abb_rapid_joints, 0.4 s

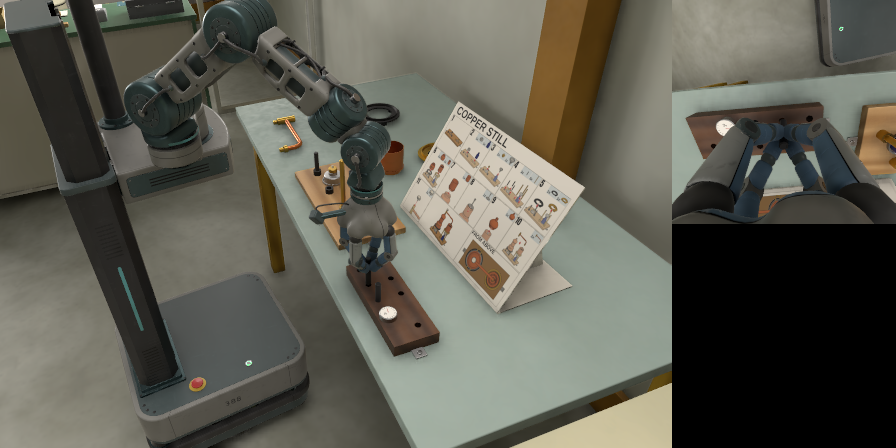R joints 104 -51 45 92 0 44 -85, 286 -506 807, 0 0 -100, 84 55 0, 5, tips 0 -11 157, 11 0 157, 0 13 157, -13 0 157. Torso joints 577. Base. Camera -124 -1236 1534, 34 72 -60, 89 -46 -4
MoveAbsJ [103.5,-51.0,44.6,91.6,-0.2,43.8,-85.5], vmax, fine, tool0;
g_MoveTo 5.0;
Set_thumb [0.0,-11.4,156.9];
Set_index [10.6,0.0,156.8];
Set_middle [0.0,12.6,157.1];
Set_ring [-13.5,0.0,156.6];
Set_torso [577.2];
Set_base [0.0,0.0,0.0];

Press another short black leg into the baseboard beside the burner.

MoveAbsJ [107.6,-61.5,29.6,111.4,-0.1,39.0,-79.1], vmax, fine, tool0;
g_MoveTo 0.0;
Set_thumb [0.0,12.7,140.8];
Set_index [-24.4,0.0,129.8];
Set_middle [0.0,-23.4,130.1];
Set_ring [19.6,0.0,131.4];
